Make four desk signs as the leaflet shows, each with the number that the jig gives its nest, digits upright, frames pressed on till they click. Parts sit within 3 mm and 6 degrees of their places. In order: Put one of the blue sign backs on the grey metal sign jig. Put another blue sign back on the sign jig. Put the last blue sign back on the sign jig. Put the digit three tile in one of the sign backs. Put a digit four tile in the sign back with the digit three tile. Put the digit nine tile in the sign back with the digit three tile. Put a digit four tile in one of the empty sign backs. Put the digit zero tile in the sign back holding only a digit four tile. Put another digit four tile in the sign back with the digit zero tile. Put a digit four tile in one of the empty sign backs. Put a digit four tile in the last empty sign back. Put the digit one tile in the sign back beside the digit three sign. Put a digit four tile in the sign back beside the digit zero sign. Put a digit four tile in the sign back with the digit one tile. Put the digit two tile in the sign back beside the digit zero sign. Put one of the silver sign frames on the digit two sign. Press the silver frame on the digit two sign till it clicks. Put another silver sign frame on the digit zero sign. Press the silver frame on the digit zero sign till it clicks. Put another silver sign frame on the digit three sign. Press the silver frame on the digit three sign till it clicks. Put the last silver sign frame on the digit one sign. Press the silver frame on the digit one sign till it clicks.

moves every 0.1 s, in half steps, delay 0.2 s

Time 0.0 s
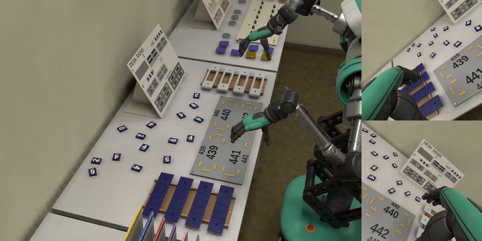C539 R575730650500600500405500531096t515488623i521606624m504606625r487607622l472604602e636702718 L561752541500600499595499469096t515512623i521394624m504394625r487393622l472396602e642760514

hold
R500506500 L500506500
R499522502e496516503 L500520500e494526506
R497540501e491534504 L499540502e488548509
R496558503499500497500e485550506 L497556501499500497500e486566513
R495560502e487550507 L496560500e490566513
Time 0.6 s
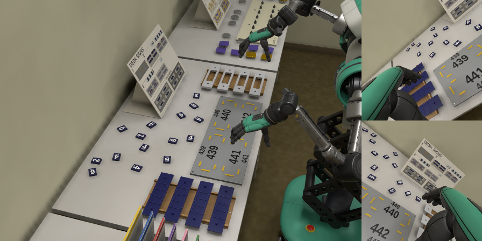C539 R576733650500600500405500531096t515488623i521606624m504606625r487607622l472604602e636703718 L561755541500600499595499469096t515512623i521394624m504394625r487393622l472396602e642761514

R499554502e487548507 L497554501e491562511
R503544499e485548506 L502546501e492558507
R503538499e484546505 L503538499e489556508
R503538499e485542503 L503536499e487554507
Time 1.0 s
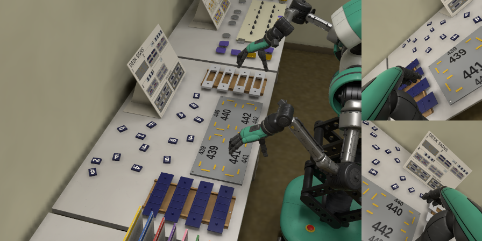C539 R575745651501600500405501531096t515488623i521606624m504606625r487607622l472604602e633713720 L560767541502600499595498469096t515512623i521394624m504394625r487393622l472396602e641775517

R503526499e485538503 L503526499e482550504
R503508499501500503500 L503508499501500503500e484530500
R504496497 Le491512500
hold
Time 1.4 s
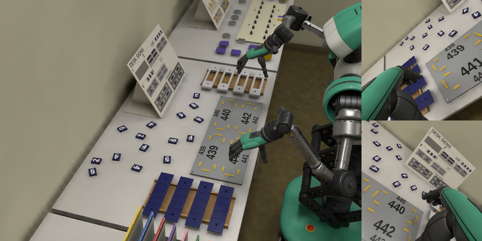C539 R575752650501600500405501531096t515488623i521606624m504606625r487607622l472604602e630722721 L561773541501600499595499469096t515512623i521394624m504394625r487393622l472396602e638786518

hold
hold
hold
hold
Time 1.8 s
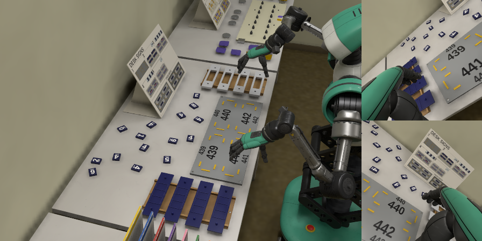C539 R576751650500600500405499531096t515488623i521606624m504606625r487607622l472604602e630723720 L561772541500600499595500469096t515512623i521394624m504394625r487393622l472396602e637787518

R503502499497500496500
R507506492494498494500e502498501
R510512487490496492500e504498505
R513516480485492489500e507498508
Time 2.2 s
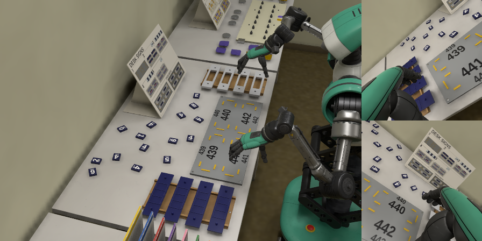C539 R576751650501600499405501531096t515488623i521606624m504606625r487607622l472604602e630723720 L561773541500600499595500469096t515512623i521394624m504394625r487393622l472396602e637787518

R518518476481492485500e505508512
R522520469474490481500e505510512
R528518463469490478500e508506514
R533514457464492475500e510504515
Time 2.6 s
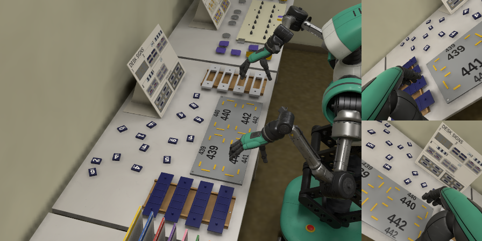C539 R579755645509599489404512526096t515488623i521606624m504606625r487607622l472604602e631723722 L561773541500600499595500469096t515512623i521394624m504394625r487393622l472396602e637787518

R542508450458492472500e509512517
R544504446453494469500e510516519
R546492443446496465500e513512521
R545478440441500462500e515512522
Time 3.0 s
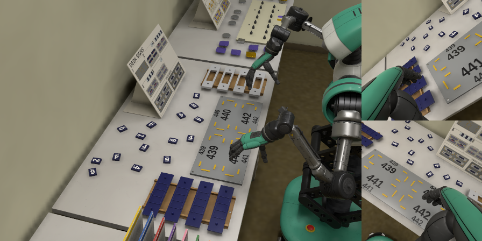C539 R586757635527590465407533513096t515488623i521606624m504606625r487607622l472604602e632724724 L561773541500600499595500469096t515512623i521394624m504394625r487393622l472396602e637787518

R542460441435504461500e515516522
R535444446432510458500e518518526
R522430453427516455500e519516524
R504412463424522451500e522514526
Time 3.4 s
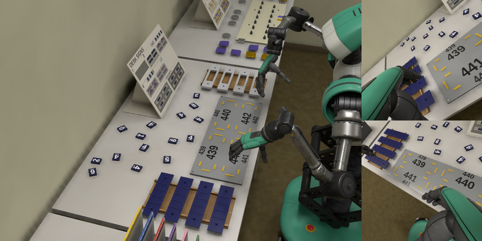C539 R595751621545559433418556494096t515488623i521606624m504606625r487607622l472604602e635727728 L561773541500600499595500469096t515512623i521394624m504394625r487393622l472396602e637787518

R485402478421528449500e524516527
R463396497421536445500e524520527
R439398519422544443500e527520529
R415404542422550438500e527520526
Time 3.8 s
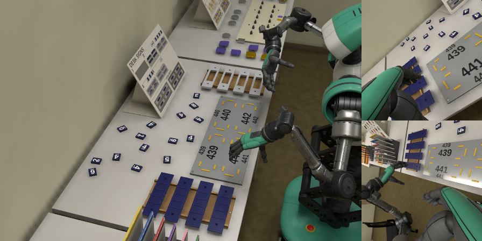C539 R595731614542502409436571471096t515488623i521606624m504606625r487607622l472604602e639729733 L561773541500600499595500469096t515512623i521394624m504394625r487393622l472396602e637787518

R398420564425554433500e528516525
R389442585429554426500e528520525
R390466599434552422500e527518522
R401488603437548417500
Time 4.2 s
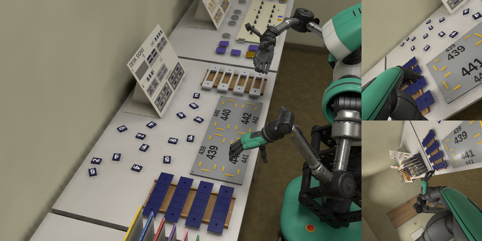C539 R577711623500444417454574451096t515488623i521606624m504606625r487607622l472604602e644733738 L561773541500600499595500469096t515512623i521394624m504394625r487393622l472396602e637787518

R420506598436538414500
R442516584435528411500
R457522570434518413500e518512512
R466520561433512415500e516510511
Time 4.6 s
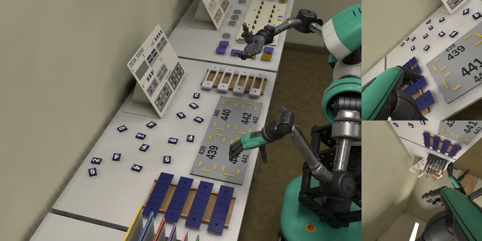C539 R557708645442431455477566428096t515488623i521606624m504606625r487607622l472604602e649736742 L561773541500600499595500469096t515512623i521394624m504394625r487393622l472396602e637787518

R469528560432512416500e515516511
R463538571435518416500e512510507
R455556589442526415500e512512507
R449584611451534411500e510512506
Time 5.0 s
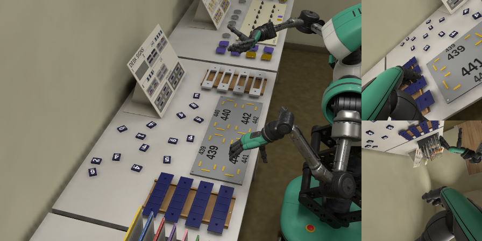C539 R548714659408463489499531405096t515488623i521606624m504606625r487607622l472604602e653738744 L561773541500600499595500469096t515512623i521394624m504394625r487393622l472396602e637787518

R454616632464542409500e510516506
R472636640475542408500e510514506
R498638634485536412500e510512506
R523630618489526416500e509510505
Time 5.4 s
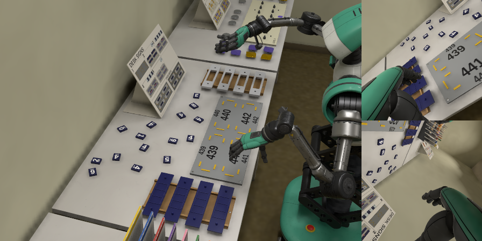C539 R539735684404524516484503401096t515488623i521606624m504606625r487607622l472604602e655740745 L561773541500600499595500469096t515512623i521394624m504394625r487393622l472396602e637787518

R542614601491520422500e505510503
R556598584490514428500
R565582568489508434500
R569564557486502439500
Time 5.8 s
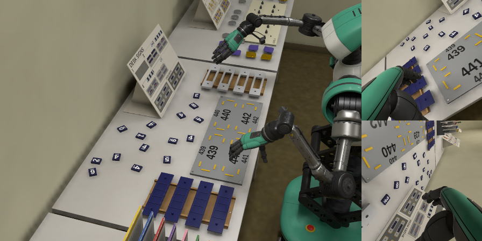C539 R545762707436572525470507405096t515488623i521606624m504606625r487607622l472604602e657743746 L561773541500600499595500469096t515512623i521394624m504394625r487393622l472396602e637787518

R569550545485500446500
R566538537485498453500
R561526530487496458500
R555516524485494464500
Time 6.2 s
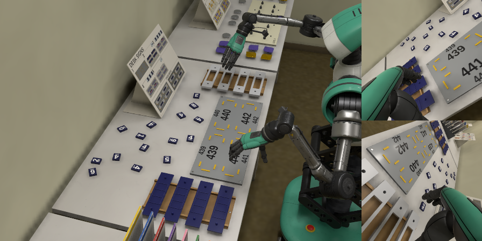C539 R561776717469594516472507404096t515488623i521606624m504606625r487607622l472604602e659744747 L561773541500600499595500469096t515512623i521394624m504394625r487393622l472396602e637787518

R547510519487494470500
R540508515489496475500
R532504513490496481500
R525502509492496486500
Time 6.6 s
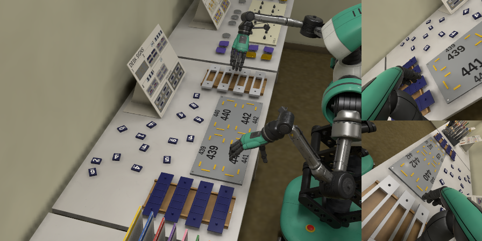C539 R572780721491599506477503403096t515488623i521606624m504606625r487607622l472604602e660746747 L561773541500600499595500469096t515512623i521394624m504394625r487393622l472396602e637787518

R515500506496498491500
R508500502498500495500
hold
hold
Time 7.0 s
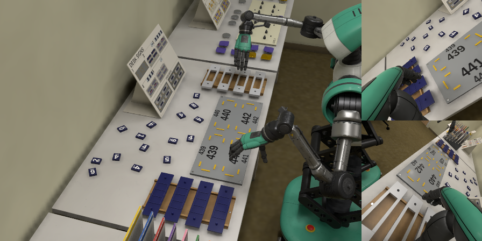C539 R577781723500600500479500402096t515488623i521606624m504606625r487607622l472604602e660746747 L561773541500600499595500469096t515512623i521394624m504394625r487393622l472396602e637787518

hold
L499500502
L497498505500502500500
L490496513500506500500
L486492522499510502500
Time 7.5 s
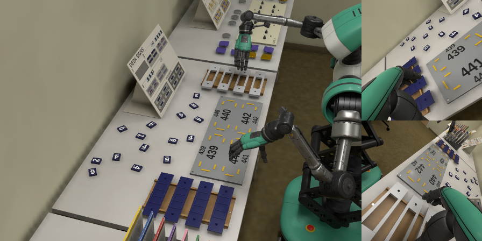C539 R577781722500600500479500402096t515488623i521606624m504606625r487607622l472604602e660746747 L560773541500600499595500469096t515512623i521394624m504394625r487393622l472396602e637787518

L478490531500514504500e477490501
L472486542500516504500e470486501
L467484550500520504500e464480498
L466482557498522503500e462472495
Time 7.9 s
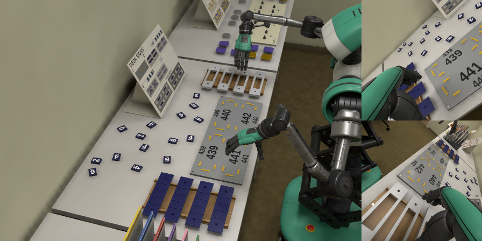C539 R577781722500600500479500402096t515488623i521606624m504606625r487607622l472604602e660746747 L557771546499600499592501462096t515512623i521394624m504394625r487393622l472396602e634785518

L465482563497524505500e459470495
L464482565497526505500
L466484566497526505500
L467484559495524504500
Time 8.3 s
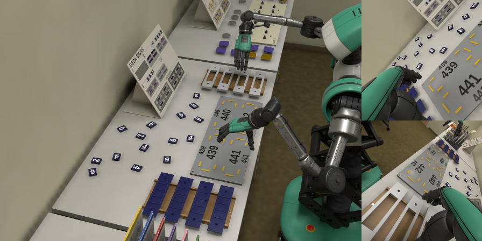C539 R577781722500600500479500402096t515488623i521606624m504606625r487607622l472604602e660746747 L550768557496600497585502448096t515512623i521394624m504394625r487393622l472396602e626780517

L468486553494522503500
L468492544492520502500e471444491
L470496534493516501500e479438488
L471500518493512501500e487434486
